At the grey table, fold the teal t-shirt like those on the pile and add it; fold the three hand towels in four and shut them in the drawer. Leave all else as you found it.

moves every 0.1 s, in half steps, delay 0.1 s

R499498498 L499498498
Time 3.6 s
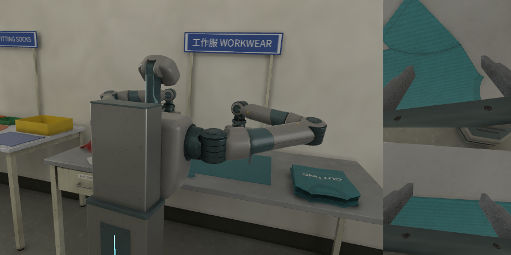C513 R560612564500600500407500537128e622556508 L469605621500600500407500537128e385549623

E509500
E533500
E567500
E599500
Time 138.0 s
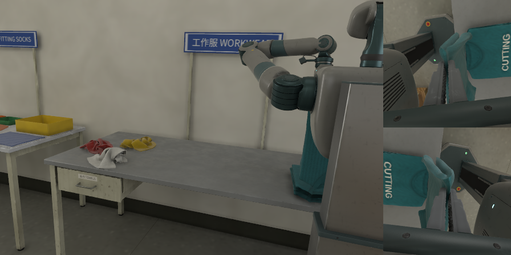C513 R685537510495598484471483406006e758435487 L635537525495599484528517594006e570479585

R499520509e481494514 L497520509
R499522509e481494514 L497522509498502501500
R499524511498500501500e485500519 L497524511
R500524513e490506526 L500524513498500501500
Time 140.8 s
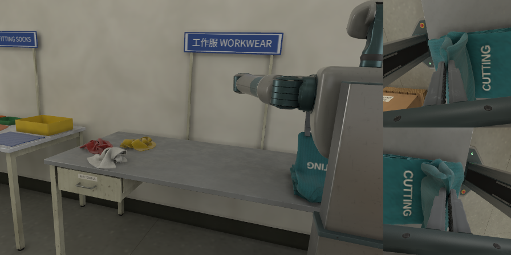C513 R695576546491595470473469409006e757464524 L644576562491595470528531591006e567516592

R513542540496500501500 L511540541496500501500
R513542540496500501500 L511540541
R513540540496500501500 L513540540496500501500
R513540540 L513540540
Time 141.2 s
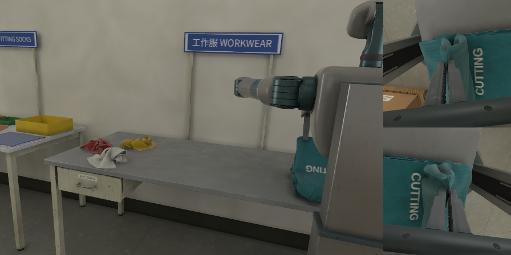C513 R697584555490594467473466410006e757474530 L647584570490594467527534590006e569522592

R513540540496502501500 L513540540496500501500
R512540538496502501500 L512540538496500501500
R512540538494500502500 L512540538494500502500
R512538538494500502500 L512540538494500502500
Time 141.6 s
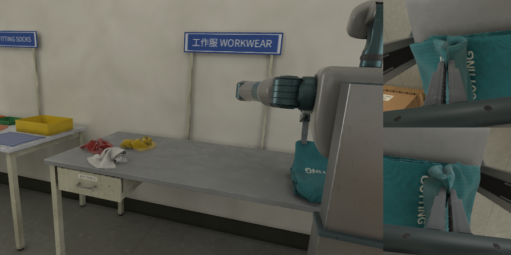C513 R699591562489593465473463411006e756482535 L649591578489593465527537589006e572527592

R512538536494500502500 L512538538494500502500e530520501
R512536536494500502500e491562526 L512536538494500502500e529516499
R512536536494500502500e491566526 L512536536494500502500
R512536536494500502500e489564525 L511536534
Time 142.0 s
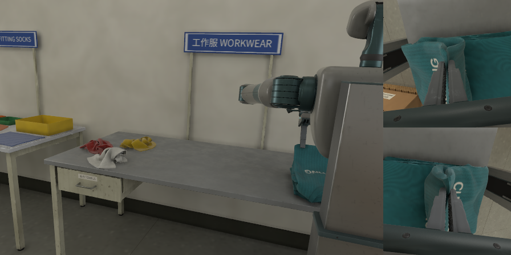C513 R701597568488592462474460412006e754489538 L651597584488591461526541588006e576529593

R511536534494500502500e488566523 L511534534496500501500
R511534534494500500500e490572520 L509532535496500501500
R510534532494500500500e487570519 L510532532494500502500
R510532532 L508532533494502502500
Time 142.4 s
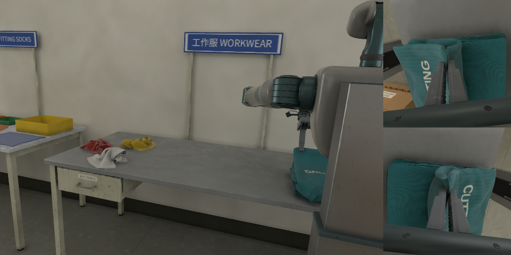C513 R703604575487590458474456414006e753502542 L653604591487590458526544586006e582533592

R510530530496500501500 L510532530494502502500
R509530529496500501500 L510530530496500501500
R509528527494500502500 L509528527496500501500
R509528527494500502500 L509526527496500501500
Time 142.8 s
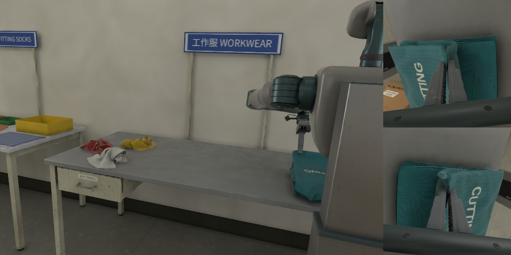C513 R705609580486588455474453415006e750508544 L655609596486588455526547584006e587536592

R509526527494500502500 L508526525496500501500
R508524525 L508524525496500501500
R507522523496500501500 L507522523494500502500
R506520519496500501500 L507520521
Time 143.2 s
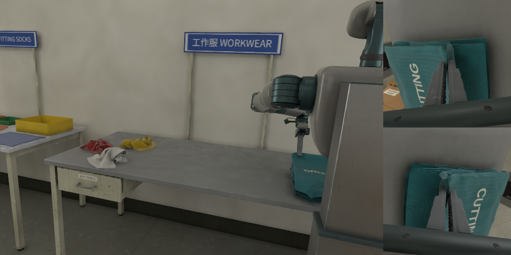C513 R707615586485587452475450417006e744517548 L656615601486587452525550583006e595540591

R506520519496500501500 L506520519497500503500
R505518517496500501500 L504518518497500503500
R505516515496500499500 L503516516
R504514513 L504512513498500501500
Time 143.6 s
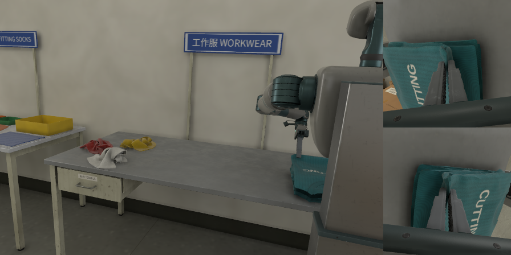C513 R708618590484585450476447419006e739523550 L658618605484585449524553581006e601542590

R504512511497500499500 L504510511498500501500
R502510508498500501500 L502510508
R501506504 L501506504
L500502500
